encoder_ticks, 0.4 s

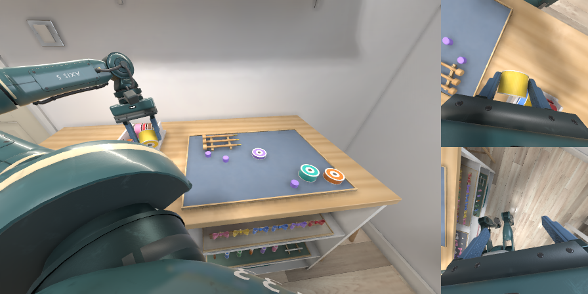R joints -15 136 41 93 -44 102 -148, 379 -295 1107, 0 0 -100, 0 -100 0, 110. L joints 66 130 -63 111 -58 96 55, 171 518 918, 1 -27 -96, -93 34 -10, 57. Torso joints 244. Base. Head 49 37. Camera 87 66 1186, 53 60 -60, 75 -66 0
1877,3593,2517,3110,1549,3208,360,110,2802,3524,1332,3311,1389,3138,2679,57,244,0,0,2048,2603,2469

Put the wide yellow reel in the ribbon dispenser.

1877,3593,2517,3110,1549,3208,360,110,2791,3542,1289,3223,1456,3121,2762,47,244,0,0,2048,2603,2469
